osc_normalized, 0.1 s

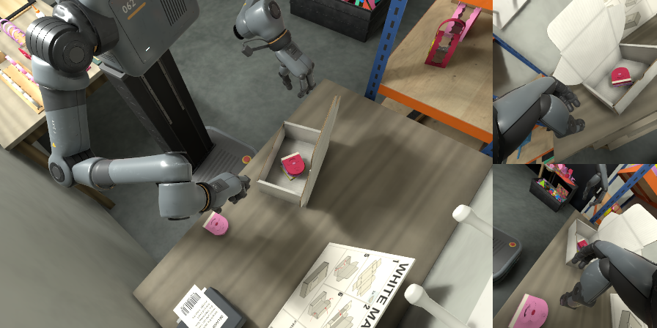R 440 -239 116, 3 -1 -100, 19 98 -1, 68, tips 17 5 124, 27 89 125, 6 89 125, -13 41 66. L 427 132 155, 0 -1 -100, -100 7 -1, 25, tips 17 -26 123, 25 -68 124, 6 -67 125, -13 -40 67. Base. Camera 741 -409 869, -37 32 -87, 82 55 -15

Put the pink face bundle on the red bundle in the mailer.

[-0.072, -0.118, -0.045, 0.001, 0.014, 0.107, -0.41, 0.000, 0.000, 0.000, 0.000, 0.000, 0.000, 0.000, 0.000, 0.000, 0.000, 0.000, 0.000, 0.000, 0.000, 0.000, 0.000, 0.000, 0.000, 0.47, 0.000, 0.000, 0.000, 0.000, 0.000, 0.000, 0.000, 0.000, 0.000, 0.000, 0.000, 0.000, 0.000, 0.000, 0.000]
